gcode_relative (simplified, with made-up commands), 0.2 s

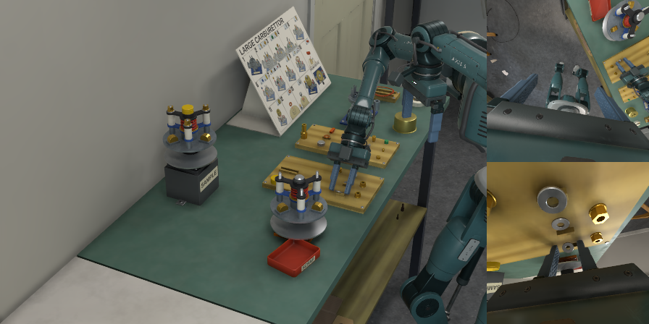R 377 -225 32, 44 45 -77, -71 70 0, 35. L 340 93 393, 0 0 -100, 0 -100 0, 110. Base. Camera 1136 1393 1198, -24 -82 -52, -96 29 -2

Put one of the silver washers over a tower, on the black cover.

T1 G91 G1 X-0.3 Y0.9 Z0.9 A0.0 B0.0 C0.0 S13.5
